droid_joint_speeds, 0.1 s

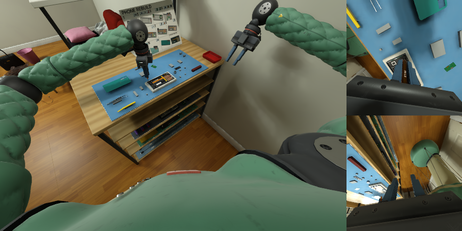R joints 62 78 -54 111 -63 95 -80, 615 -455 157, -20 46 -86, -91 -41 0, 34. L joints 76 28 -75 107 81 -102 152, 712 -9 86, 0 0 -100, 97 -25 0, 12. Torso joints 580. Base. Camera 131 -21 506, 54 -13 -83, -24 -97 0

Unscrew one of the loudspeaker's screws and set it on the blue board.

[0.00, 0.00, 0.00, 0.00, 0.00, 0.00, 0.00, 0.69, 0.09, 0.01, -0.11, -0.01, 0.06, 0.08, -2.04, 1.00, -0.002, 0.000, 0.000, 0.00]
